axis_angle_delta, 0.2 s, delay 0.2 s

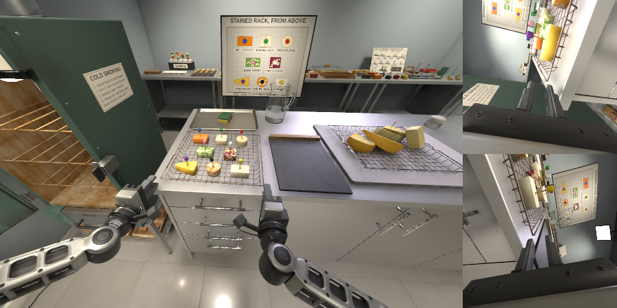R 430 -113 42, 98 -9 -16, 16 -2 99, 22. L 467 267 43, 98 -10 -16, -16 1 -99, 22. Base. Head 0 40. Camera 125 0 455, 77 0 -64, 0 -100 0

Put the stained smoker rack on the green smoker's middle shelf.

right position: 0.7 -0.1 -0.5
left position: 0.5 -0.1 -0.5
base: 0.0 0.0 0.0
head: -0.1 0.0
